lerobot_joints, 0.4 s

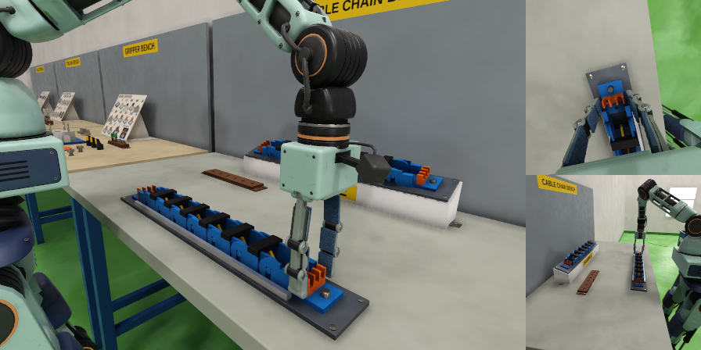R joints 29 57 -45 94 49 51 -4, 302 -462 44, 0 0 -100, -100 0 0, 55. Torso joints 426. Base. Camera -13 -666 282, 69 67 -26, 70 -71 2
{"j1.pos": 29.0, "j2.pos": 57.0, "j3.pos": -44.9, "j4.pos": 93.6, "j5.pos": 49.4, "j6.pos": 51.1, "j7.pos": -3.8, "grip.pos": 40, "t1.pos": 425.8, "forward.pos": 0.0, "left.pos": 0.0, "turn_left.pos": 0.0}

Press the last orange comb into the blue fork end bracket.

{"j1.pos": 26.8, "j2.pos": 51.4, "j3.pos": -48.4, "j4.pos": 94.1, "j5.pos": 45.0, "j6.pos": 55.7, "j7.pos": -1.3, "grip.pos": 58, "t1.pos": 425.8, "forward.pos": 0.0, "left.pos": 0.0, "turn_left.pos": 0.0}
